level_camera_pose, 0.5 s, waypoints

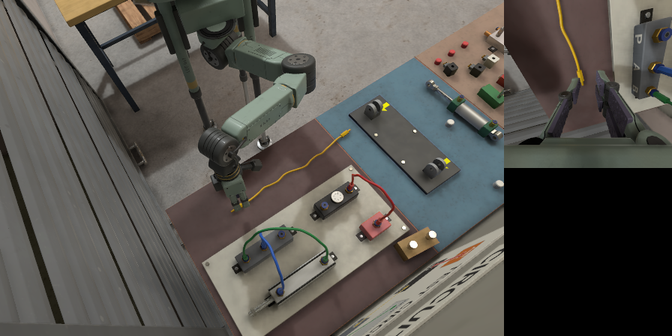R -116 875 331, 6 99 -13, 35 -15 -93, 27. Base. Camera 960, -8 90 44, 100 9 0
R471719333506599487535485407027 B500500500

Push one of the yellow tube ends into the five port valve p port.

R471724336488599492553500415027
